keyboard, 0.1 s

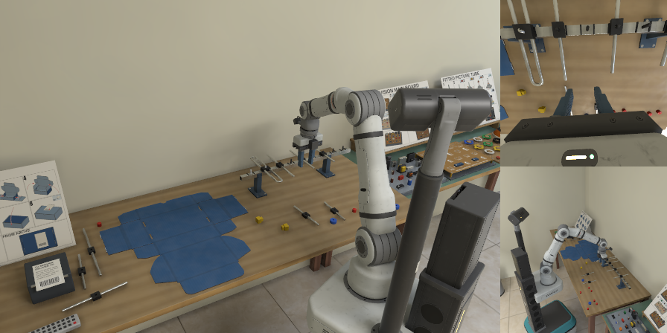R 237 838 1512, -1 100 1, 85 0 52, 40. Base. Camera 1003, 1 49 87, 100 -2 0

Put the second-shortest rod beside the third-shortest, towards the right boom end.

> a1 f9 s21 q1
